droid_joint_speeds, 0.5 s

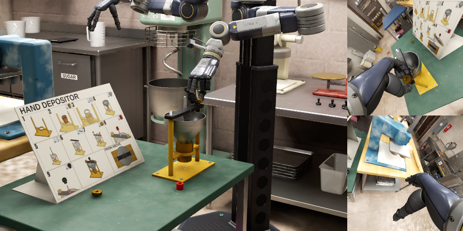R joints 61 96 -62 108 77 -89 45, 482 -238 1198, 0 0 -100, 100 0 0, 96, tips 15 -12 123, 21 106 124, 4 106 125, -13 107 122, -28 104 102. L joints 94 91 -103 129 47 -66 76, 375 361 1010, -1 -1 -100, -87 -49 1, 30, tips 16 -24 124, 24 -69 125, 7 -70 125, -10 -43 56, -22 -42 51. Torso joints 643. Base. Camera 1232 1873 1419, -44 -86 -26, -89 45 0

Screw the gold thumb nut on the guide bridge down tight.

[0.01, 0.00, 0.00, 0.01, 0.00, 0.00, 0.00, 0.00, 0.000, 0.000, 0.000, 0.000, 0.000, 0.000, 0.000, 0.000, 0.000, 0.000, 0.000, 0.000, 0.000, 0.000, 0.000, -0.91, 0.01, 0.05, -0.42, 0.54, -1.29, 2.00, 0.65, -0.002, 0.001, 0.000, 0.000, 0.000, 0.000, 0.000, -0.002, 0.000, 0.000, 0.005, 0.013, 0.001, 0.003, 0.013, 0.002, 0.000, 0.000, 0.000]
